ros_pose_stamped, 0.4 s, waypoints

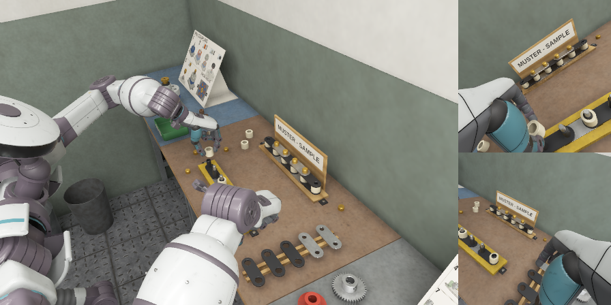R 635 -334 1024, -7 25 -97, 97 26 0, 54, tips 22 7 153, 21 108 155, 9 54 93. L 688 136 960, 1 0 -100, -100 -1 -1, 12, tips 21 -35 153, 23 -81 154, 9 -55 79. Base. Camera 391 -887 1693, 28 77 -58, 91 -41 -10
right_pose: {position: {x: 0.6354, y: -0.3341, z: 1.0244}, orientation: {x: -0.603, y: -0.787, z: -0.080, w: 0.103}}
right_gripper: {position: 0.0536}
right_thumb: {thumb_x: 0.0215, thumb_y: 0.0073, thumb_z: 0.1533}
right_index: {index_x: 0.0210, index_y: 0.1084, index_z: 0.1546}
right_middle: {middle_x: 0.0086, middle_y: 0.0543, middle_z: 0.0929}
left_pose: {position: {x: 0.6882, y: 0.1357, z: 0.9596}, orientation: {x: -0.711, y: 0.703, z: -0.001, w: 0.003}}
left_gripper: {position: 0.0122}
left_thumb: {thumb_x: 0.0212, thumb_y: -0.0353, thumb_z: 0.1529}
left_index: {index_x: 0.0231, index_y: -0.0808, index_z: 0.1545}
left_middle: {middle_x: 0.0090, middle_y: -0.0549, middle_z: 0.0790}
base: {forward: 0.0000, left: 0.0000, turn_left: 0.000}

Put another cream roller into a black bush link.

right_pose: {position: {x: 0.6355, y: -0.3338, z: 1.0243}, orientation: {x: -0.603, y: -0.787, z: -0.081, w: 0.103}}
right_gripper: {position: 0.0535}
right_thumb: {thumb_x: 0.0217, thumb_y: 0.0072, thumb_z: 0.1534}
right_middle: {middle_x: 0.0086, middle_y: 0.0545, middle_z: 0.0927}
left_pose: {position: {x: 0.6871, y: 0.0918, z: 0.9474}, orientation: {x: -0.712, y: 0.703, z: -0.001, w: 0.003}}
left_gripper: {position: 0.0000}
left_thumb: {thumb_x: 0.0218, thumb_y: -0.0433, thumb_z: 0.1513}
left_index: {index_x: 0.0241, index_y: -0.0719, index_z: 0.1524}
left_middle: {middle_x: 0.0089, middle_y: -0.0549, middle_z: 0.0789}
base: {forward: -0.0003, left: 0.0007, turn_left: 0.000}
